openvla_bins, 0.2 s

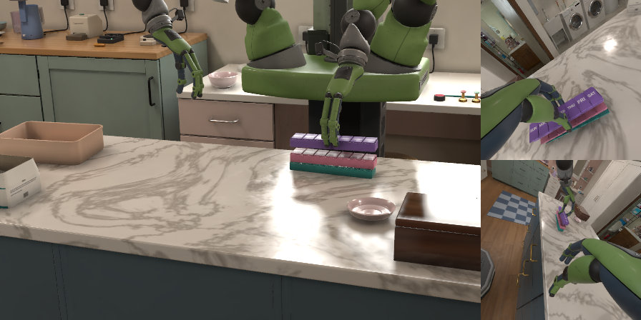R -150 -182 1862, 3 95 31, 64 22 -74, 65, tips 19 27 147, 23 107 144, 6 107 144. L 214 -56 1609, 3 95 32, 38 -30 87, 40, tips 21 -34 147, 25 -89 145, 6 -88 143. Camera 540, -3 -95 -31

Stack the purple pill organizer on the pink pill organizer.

128 128 128 128 128 128 142 128 128 128 128 128 128 128 128 128 128 133 130 128 128 128 54 128 128 128 128 128 128 128 128 128
